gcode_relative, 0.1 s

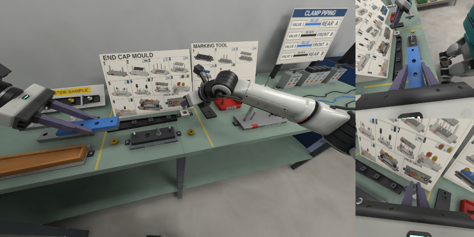R 623 -15 77, 58 41 -70, 58 -81 0, 11. L 416 313 133, 17 -68 -71, -97 -24 0, 46. Base. Head 2 44. Camera 153 3 429, 72 2 -70, 4 -100 0

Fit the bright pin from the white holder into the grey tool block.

T1 G91 G1 X-9.2 Y7.9 Z17.4 A0.0 B0.0 C0.5 S0.0
T2 G91 G1 X0.0 Y0.0 Z0.0 A0.0 B0.0 C0.0 S35.7
